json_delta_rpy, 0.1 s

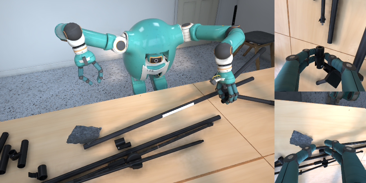R 452 -422 244, 9 18 -98, -9 98 17, 22, tips 0 -20 146, 12 19 146, -12 19 146. L 657 167 134, 27 12 -96, -95 -14 -28, 17, tips 0 17 145, 12 -16 146, -12 -18 146. Camera 1230 -389 697, -80 18 -58, 25 97 -6

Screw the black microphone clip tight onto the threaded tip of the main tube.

{"right": {"position": {"x": 10.6, "y": -6.9, "z": -9.8}, "rotation": {"roll": 2.5, "pitch": -1.5, "yaw": 1.9}, "grip": 0.18}, "left": {"grip": 0.02, "middle": {"middle_x": 0.0, "middle_y": 1.0, "middle_z": -1.1}}}
